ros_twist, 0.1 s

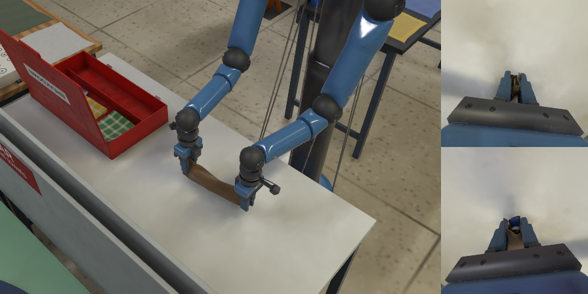R 550 -118 62, 0 0 -100, -100 -4 0, 30. L 536 140 63, 0 0 -100, 100 4 0, 19. Base. Camera 1305 679 1305, -52 -45 -72, -67 74 3

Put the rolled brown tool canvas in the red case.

right_twist: {linear: {x: -0.024, y: -0.001, z: 0.063}, angular: {x: 0.00, y: 0.00, z: 0.00}}
right_gripper: {position: 0.021}
left_twist: {linear: {x: -0.016, y: 0.000, z: 0.064}, angular: {x: -0.03, y: 0.00, z: -0.04}}
left_gripper: {position: 0.009}
cmd_vel: {linear: {x: 0.000, y: 0.000}, angular: {z: 0.00}}
